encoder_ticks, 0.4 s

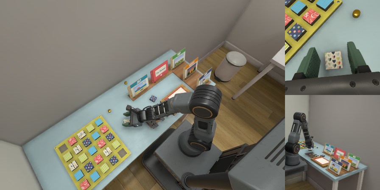R joints -21 12 144 -36 -33 -163, 421 206 51, 58 57 -59, 71 -71 1, 56. Torso joints 392. Base. Camera 143 387 920, 34 -37 -86, -68 -73 5
1807,2188,3684,1636,1670,189,56,392,0,0,2048

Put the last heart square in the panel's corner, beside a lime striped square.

1800,2207,3691,1678,1647,157,56,392,0,0,2048
